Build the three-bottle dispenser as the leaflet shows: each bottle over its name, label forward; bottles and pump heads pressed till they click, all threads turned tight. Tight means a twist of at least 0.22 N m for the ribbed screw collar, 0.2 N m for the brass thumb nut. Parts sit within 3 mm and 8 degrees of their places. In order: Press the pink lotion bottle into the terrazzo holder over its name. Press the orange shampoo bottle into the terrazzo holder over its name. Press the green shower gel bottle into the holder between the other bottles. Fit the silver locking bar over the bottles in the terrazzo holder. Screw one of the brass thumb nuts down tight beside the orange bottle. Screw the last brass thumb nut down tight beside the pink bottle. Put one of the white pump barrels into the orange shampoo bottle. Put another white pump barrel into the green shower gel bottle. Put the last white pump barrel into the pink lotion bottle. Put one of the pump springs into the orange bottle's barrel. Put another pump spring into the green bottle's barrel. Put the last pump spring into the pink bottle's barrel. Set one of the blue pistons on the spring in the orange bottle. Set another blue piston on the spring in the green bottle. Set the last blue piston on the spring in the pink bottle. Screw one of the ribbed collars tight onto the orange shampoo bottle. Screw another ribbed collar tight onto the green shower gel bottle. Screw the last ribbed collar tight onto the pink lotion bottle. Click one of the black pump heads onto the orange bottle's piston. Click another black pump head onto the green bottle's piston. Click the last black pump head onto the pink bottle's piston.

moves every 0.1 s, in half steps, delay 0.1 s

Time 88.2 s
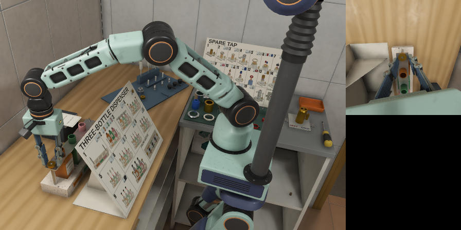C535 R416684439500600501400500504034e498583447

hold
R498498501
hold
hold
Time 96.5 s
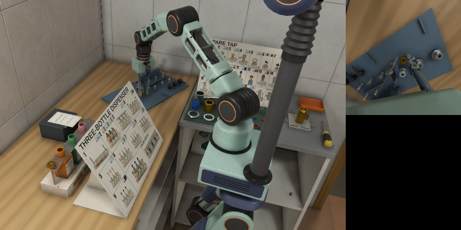C535 R479707593501600500417501443023e517593526

hold
hold
hold
R491496493
R478490485
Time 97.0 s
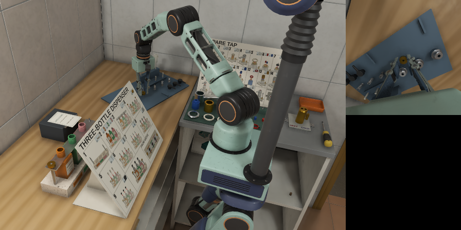C535 R479706592501600500417501444023e517593526

R460482467
R444474450
R434468432500502500500
R431466419
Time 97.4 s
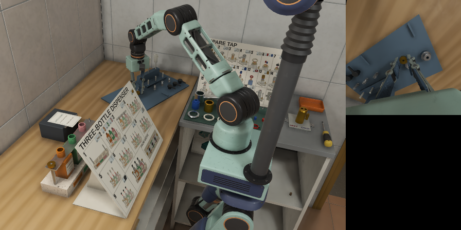C535 R471702586501600500417501443023e514591522

R433464409
R435462404
R441464401498502501500
R442464399
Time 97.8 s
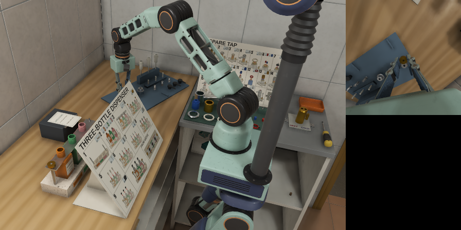C535 R454694564500600501417501444023e509582506

R447466401500502500500
R448466398
R448464394
R453464396498502501500
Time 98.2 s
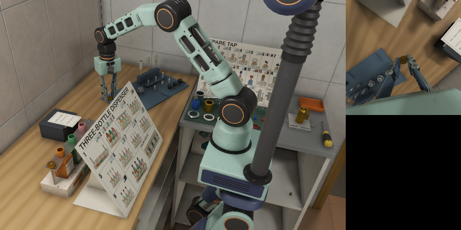C535 R444687544500600501416501446023e507578497

R457466394
R462466395
R473468401
R485472409
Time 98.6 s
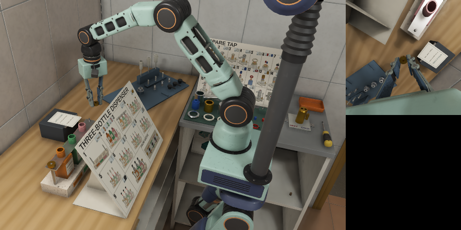C535 R434679521500600501416500446023e507574485

R496482425
R504492442
R503506462
R502516480500502500500
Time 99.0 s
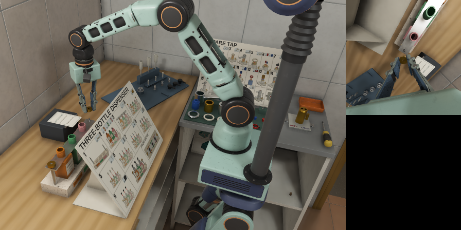C535 R433675503500600501416500446023e509570477

R501518493
R501512497
hold
hold
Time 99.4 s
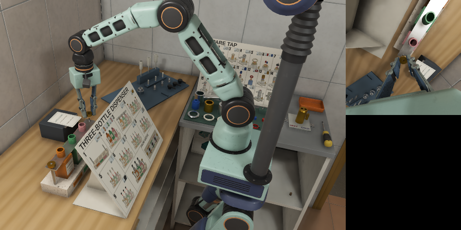C535 R433678502500600501415500447023e509571476

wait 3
R500502500500498500500
R502504499499498498500
R502506499
R500508500
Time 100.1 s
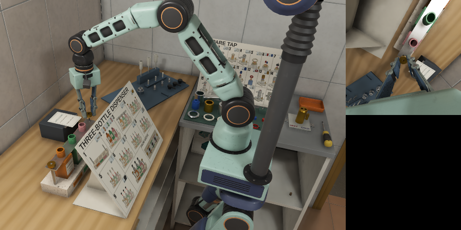C535 R433679502500600500416500446023e509571477

R500510500
R500510500
R500508500
hold
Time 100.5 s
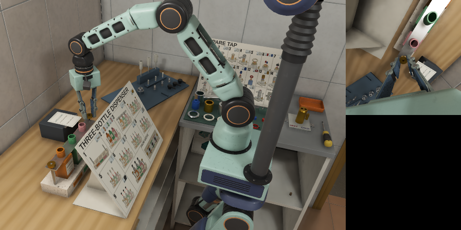C535 R433680502500600500416500446023e508572477

hold
R500504500
hold
R498502501
hold
R497502499
R499502498
